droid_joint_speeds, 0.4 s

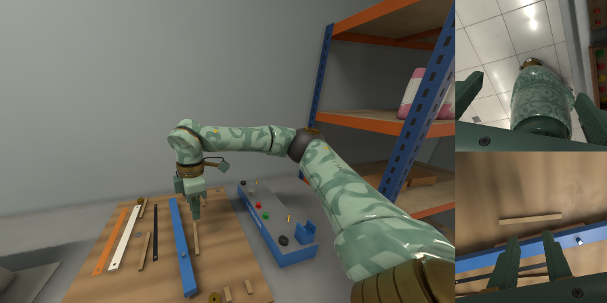R joints 130 51 -99 107 -113 114 -50, 527 -248 117, 0 0 -100, -92 39 0, 28. L joints 63 96 -35 144 142 -116 119, 330 350 63, -7 -1 -100, 49 -87 -3, 110. Torso joints 152. Base. Head -46 20. Camera 222 -67 422, 65 -67 -35, -72 -70 0

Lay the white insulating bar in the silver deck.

[-0.05, -0.29, -0.03, -0.24, 0.07, -0.11, -0.59, 0.75, 0.00, 0.00, 0.00, 0.00, 0.00, 0.00, 0.00, 0.00, 0.000, 0.000, 0.000, 0.000, 0.00, 0.00]
